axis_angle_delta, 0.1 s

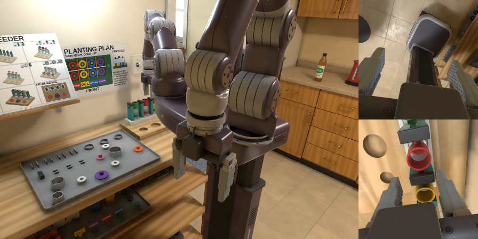R -111 -651 1055, 0 -1 -100, 13 -99 1, 52. L 277 254 1215, 0 0 -100, 29 -96 0, 94. Base. Camera 551 548 1538, -54 -73 -42, -81 58 3

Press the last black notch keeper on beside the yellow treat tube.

right position: 4.1 3.0 0.9; rotation: 0.93 -0.24 0.26 0.3; gripper: 5.1
left position: 0.0 0.1 0.0; rotation: -0.59 0.80 0.11 0.1
base: 0.0 0.0 0.0
